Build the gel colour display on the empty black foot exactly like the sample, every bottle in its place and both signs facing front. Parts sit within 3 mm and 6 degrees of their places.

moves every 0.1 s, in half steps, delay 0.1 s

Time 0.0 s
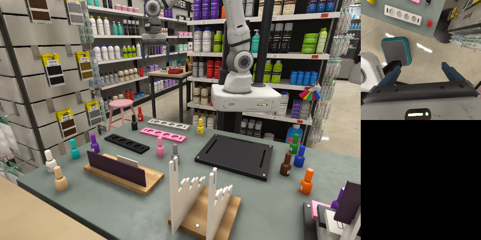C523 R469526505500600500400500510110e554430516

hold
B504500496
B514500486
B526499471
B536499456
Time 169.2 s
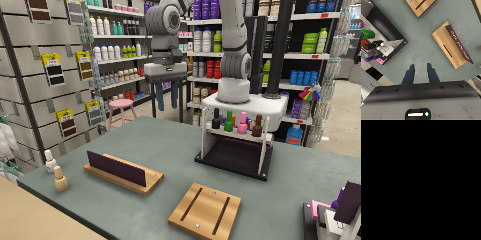C523 R483549386501600500416501445031e530438442

R366522476499438502500
R365522478498440501500
R367520480498440501500
R365520480499438502500
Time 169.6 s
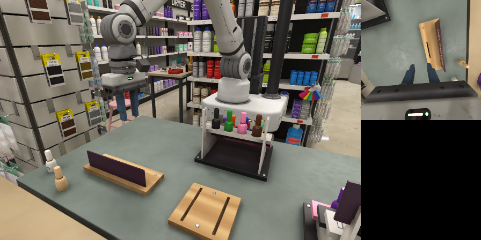C523 R455554382501600500448501415031e512450435

R365520480499438502500
R364522482499440502500
R365520484499442502500
R379522481499450502500
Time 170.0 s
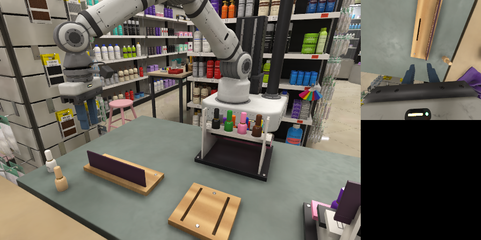C523 R426558378500600500489500401031e494469429

R392524479498460501500
R406534481498472501500
R423548485499484502500
R449554490
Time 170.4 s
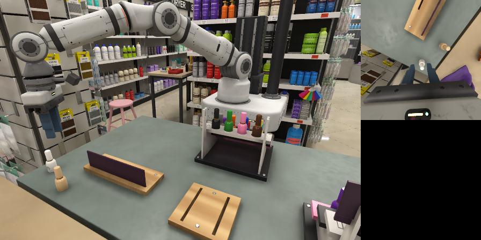C523 R405564375500600500514500401031e481496425

R477542494500498500500
R495522496
R501508498
hold
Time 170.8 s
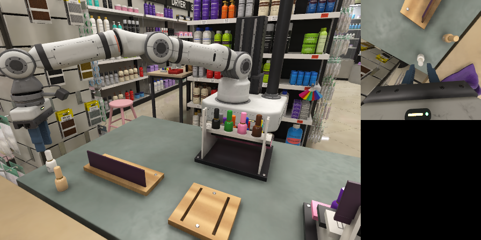C523 R400572374500600500516500401031e478506424

hold
hold
hold
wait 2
R504522501500500500492
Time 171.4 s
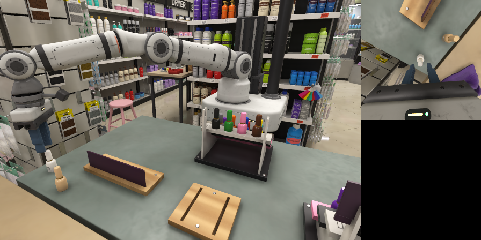C523 R400572374500600500516500401031e478506424

R506542502
R504544501
R500532500
R500518500
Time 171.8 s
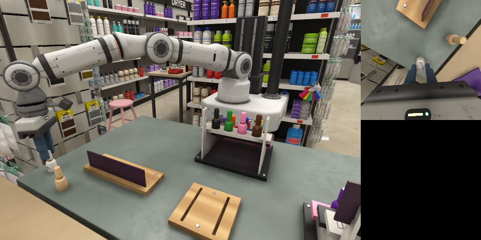C523 R401580374500600500516500401023e478507424

hold
hold
R499498502500500500476
hold
hold
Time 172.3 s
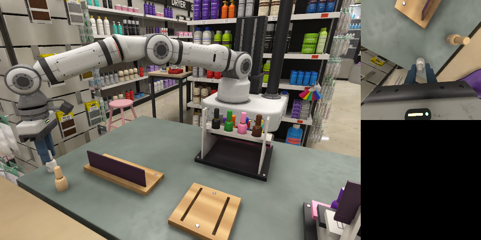C523 R401581374500600500516500401023e478508424

hold
hold
hold
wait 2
R514480504
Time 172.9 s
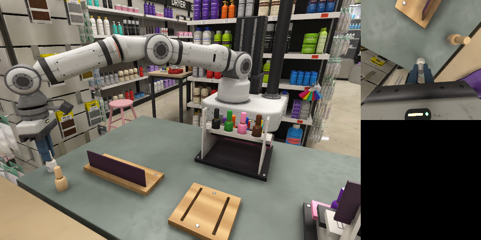C523 R401581374500600500516500401014e478508424

R528462510500504500500
R554452521499512502500
R577460529500522500500
R592464535500538500500
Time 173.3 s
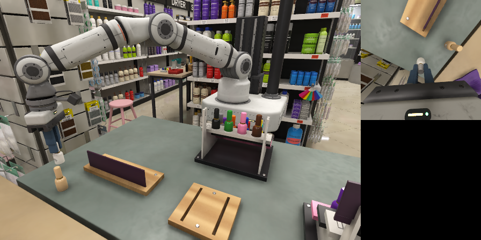C523 R411573378500600500508500400014e485485427

R599468539501554498500
R603472540501566498500
R604472539501570498500
R604472539502574499500
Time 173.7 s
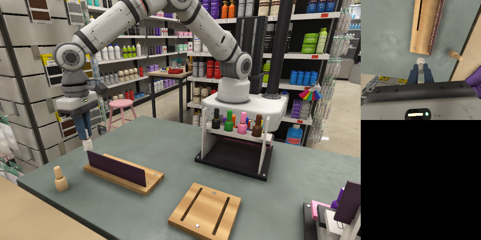C523 R432567385499600499464499407014e498462433

R604472539502574499500
R604474537501574498500
R603474532501574498500
R604472530501576498500
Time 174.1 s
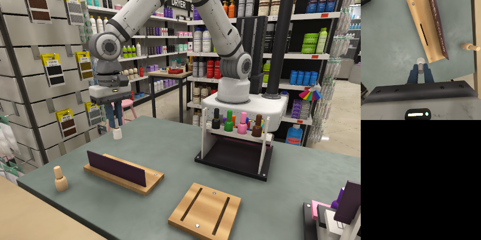C523 R453561393499600499422499438014e513447439

R604472528501574498500
R605472526501574498500
R606472523501574498500
R606472521501574498500
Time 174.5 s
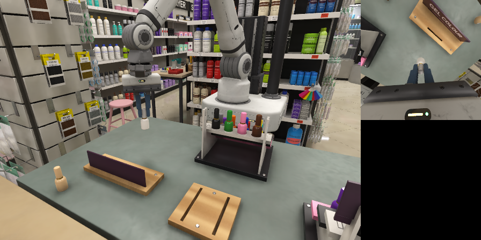C523 R475556398499600499401499487014e528437447

R607472519501574498500
R607472517501574498500
R606472512501574498500
R607472510501576498500
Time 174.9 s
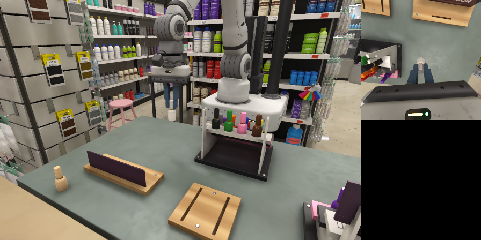C523 R497550402499600499408499540014e544430456

R608472509501576498500
R608472507501574498500
R609474505501574498500
R609478505501574498500
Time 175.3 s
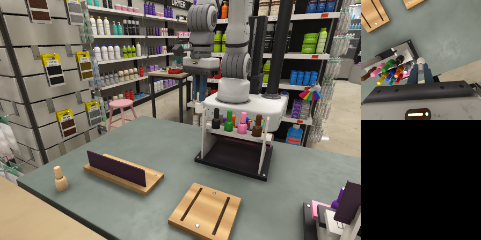C523 R520544403499600500442499582014e556427467

R608486507501572498500
R602510505501566498500
R595540503499558498500
R568570500499542498500
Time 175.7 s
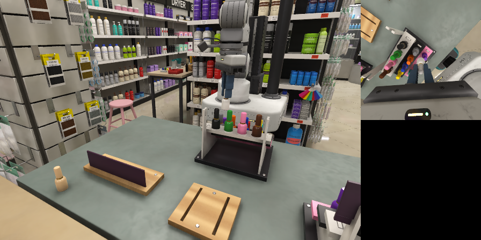C523 R541546404499600500486500599014e560427473

R541588501501528498500
R519584499501514498500
R507564498
R502540501
